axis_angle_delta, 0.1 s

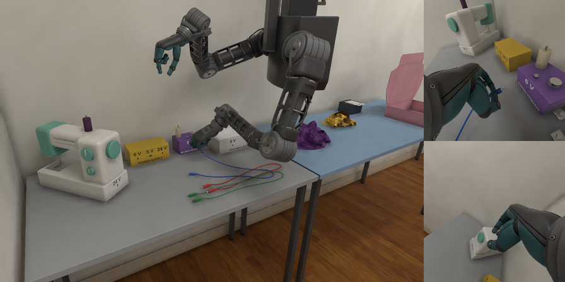R 519 146 1260, 22 13 -97, 84 48 25, 10, tips 15 29 125, 15 65 125, 6 44 75, -10 41 66. L 394 -41 867, 15 -34 -93, -91 -41 0, 0, tips 18 -35 106, 19 -56 108, 7 -45 63, -11 -43 55. Base. Camera 457 1187 1443, -9 -91 -40, -100 10 1

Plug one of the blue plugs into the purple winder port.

right position: 0.0 0.0 0.0; gripper: 1.0; thumb: 0.0 0.0 0.0; index: 0.0 0.0 0.0; middle: 0.0 0.0 0.0; ring: 0.0 0.0 0.0
left position: 0.2 -0.4 -0.7; gripper: 0.0; thumb: 0.2 -1.3 -0.7; index: 0.2 1.2 -0.8; middle: 0.0 0.0 0.0; ring: 0.0 0.0 0.0
base: 0.0 0.0 0.0
